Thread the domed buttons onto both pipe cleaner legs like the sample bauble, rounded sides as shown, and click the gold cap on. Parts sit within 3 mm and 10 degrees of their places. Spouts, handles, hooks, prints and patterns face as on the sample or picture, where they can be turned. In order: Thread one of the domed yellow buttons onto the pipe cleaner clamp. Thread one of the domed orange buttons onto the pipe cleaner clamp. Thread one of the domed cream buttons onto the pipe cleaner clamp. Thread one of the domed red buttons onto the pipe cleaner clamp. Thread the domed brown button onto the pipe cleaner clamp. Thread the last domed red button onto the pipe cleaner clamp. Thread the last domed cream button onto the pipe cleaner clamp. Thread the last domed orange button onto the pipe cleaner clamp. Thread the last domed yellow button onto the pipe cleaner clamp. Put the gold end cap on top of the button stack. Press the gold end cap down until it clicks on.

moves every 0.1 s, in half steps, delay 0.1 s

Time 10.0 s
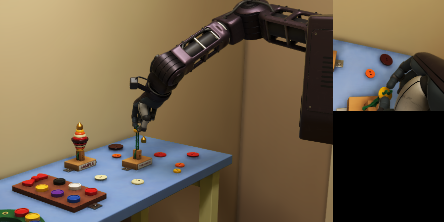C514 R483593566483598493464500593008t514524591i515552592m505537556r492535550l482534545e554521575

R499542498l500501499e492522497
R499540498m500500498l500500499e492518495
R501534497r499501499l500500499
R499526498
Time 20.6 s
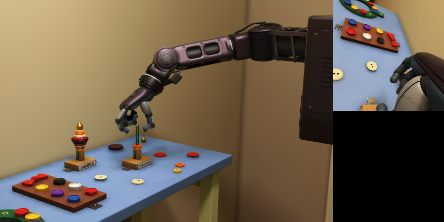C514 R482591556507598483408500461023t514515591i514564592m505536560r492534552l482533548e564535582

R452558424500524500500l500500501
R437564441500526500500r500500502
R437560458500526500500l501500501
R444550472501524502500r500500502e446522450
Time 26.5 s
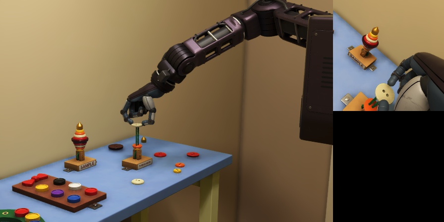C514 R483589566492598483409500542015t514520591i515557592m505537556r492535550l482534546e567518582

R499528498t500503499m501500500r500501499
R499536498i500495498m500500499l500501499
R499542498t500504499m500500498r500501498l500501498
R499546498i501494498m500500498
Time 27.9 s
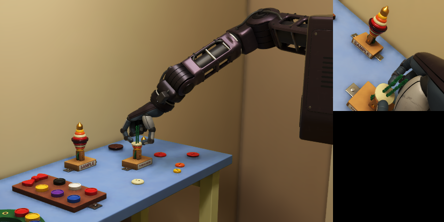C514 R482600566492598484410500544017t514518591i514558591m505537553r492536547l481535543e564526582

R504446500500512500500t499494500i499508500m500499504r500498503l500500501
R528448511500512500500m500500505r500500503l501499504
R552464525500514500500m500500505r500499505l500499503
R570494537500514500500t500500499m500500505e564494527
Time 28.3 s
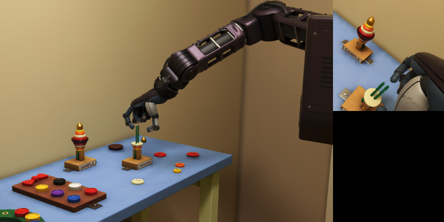C514 R486591567490598484414500551026t514512591i513565591m505537557r492536550l482534546e568522583

R576522542500514500500l501499503e568510527
R578540541499514498500r500500502e569520525
R578548541499514498500m500500501l500500501e573540523
R575552540500512500500m500500501l500500501e576552520
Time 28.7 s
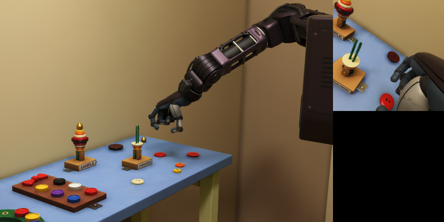C514 R504597578489598485421500561026t514513590i513566591m505536562r492535554l482533549e586526590

R573552538500512500500r500499501l500500501e567544513
R562548534502514499500
R550540524502514499500l500500501
R532530516500512500500
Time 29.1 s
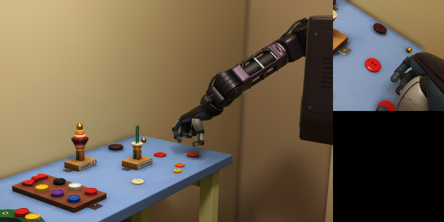C514 R518608585487598487427500568026t514513590i513566591m505536562r492534555l482533550e598533592

R521522509500508500500
R510510503500504500500
hold
hold
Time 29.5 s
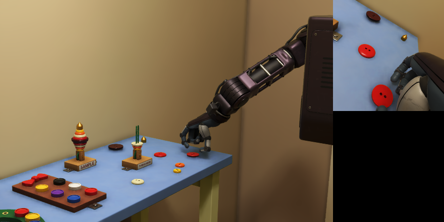C514 R520611586486598487430500571026t514513590i513566591m505536562r492534555l482533550e600535592

R497504499t500502500i500499500
R496508500t499503500i500496499m500500499
R497512499t500501500i500499500m499500500
R497512499t500503500i500496500m500500499
R499510498t501500500i500501501m500500501
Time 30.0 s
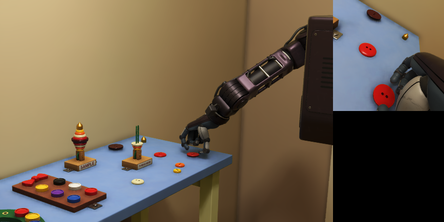C514 R520613586487598487430500571023t513515590i514563591m505536562r492534555l482533550e599536592

R499508498t500499500
hold
R499502498
hold
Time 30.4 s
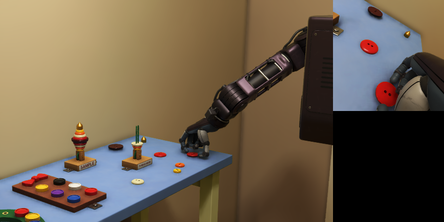C514 R520614587487598487430500571023t513514590i514564592m505536563r492534555l482533550e599537592

hold
hold
Rt500504500i500495500
hold
Ri501495500
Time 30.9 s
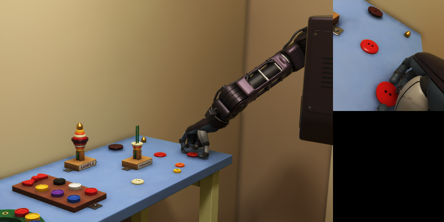C514 R520614586487598487430500571021t513516590i514561592m505536563r492534555l482533550e599537592

Rt500500501i500499500
Rt500501500i500498499m500500499
Rt500503499i500496498m500500497r500500498l500500498
R499494498l501500498
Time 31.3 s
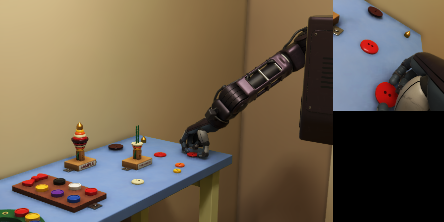C514 R520614586487598487430500571019t513517591i514560591m505537562r492534555l482533550e599537592

R499484498500498500500t501504499i501495499m500500497r500500497l501500498
R491470493500496500500i501494499m500500497l501500498
R479454484500492500500t500505499r500500498l500500498
R461438476502492499500m500500497r500500498l500500498
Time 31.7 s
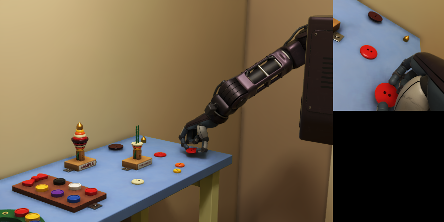C514 R519610586487598487428500570018t514517591i514559592m505537558r492534552l483533547e599536592

R445428468502492499500e453456495
R432426457499490498500t500505498m500500497r499500498l500500498e443452492
R427432455500490500500e432456485
R422440453500492500500
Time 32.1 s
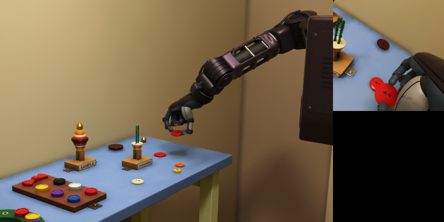C514 R506595579489598486424500565018t514518591i514559592m505537555r492534550l482533545e590527591

R419444450500492500500m500501498r500501498l500501499
R424458452500492500500
R430474456501492502500
R444490466501492502500
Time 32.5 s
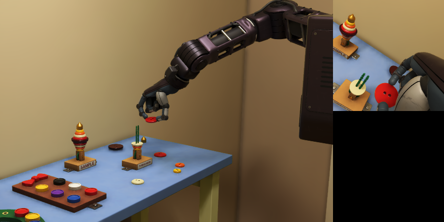C514 R490585569489598485420500560018t514518591i514559592m505538553r492534548l482534544e575521587

R464504478500494500500
R482508488500496500500
R495504493e494496496
hold
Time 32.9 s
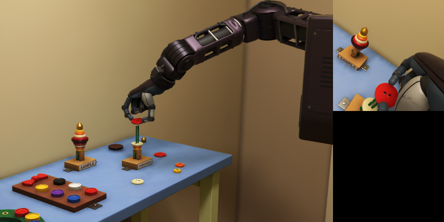C514 R483586565490598485418500557018t514518591i514559592m505538553r492534548l482534544e567521583

hold
hold
R499504498500514500500
R499508498500526500500
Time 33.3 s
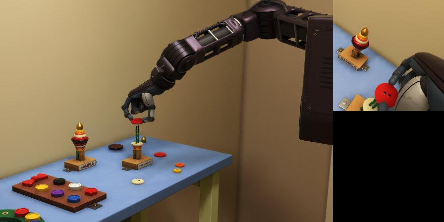C514 R483586565489598485420500560018t514518591i514559592m505538553r492534548l482534544e566521582

R499510498500520500500
R501510497
R501512497
R499518498
